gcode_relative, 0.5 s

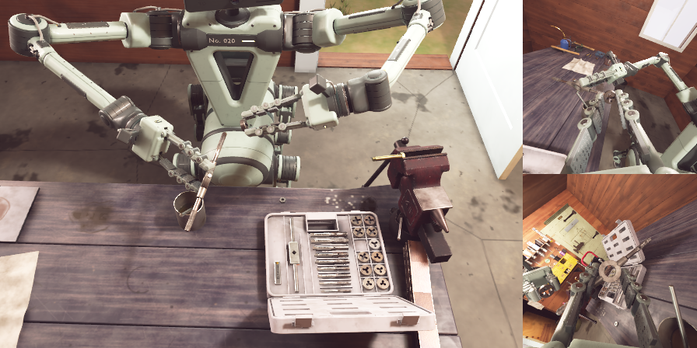R 650 -26 213, 60 79 -11, 34 -38 -86, 41. L 569 81 283, 6 -95 -31, -85 -21 48, 23. Camera 1199 111 903, -63 -1 -78, -3 100 0

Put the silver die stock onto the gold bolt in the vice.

T1 G91 G1 X-56.6 Y30.1 Z32.0 A16.2 B-11.4 C4.5 S31.4
T2 G91 G1 X-7.3 Y14.3 Z2.1 A4.2 B16.1 C-0.4 S0.0
